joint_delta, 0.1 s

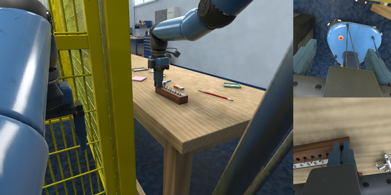R joints 5 45 42 0 -86 -95, 674 -266 44, 0 0 -100, 100 0 0, 7. L joints -9 -11 125 0 -114 8, 348 176 65, 0 0 -100, 0 -100 0, 94. Torso joints 743. Camera 19 154 273, 82 -45 -35, -48 -87 -1

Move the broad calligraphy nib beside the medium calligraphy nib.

R500500500500500500501
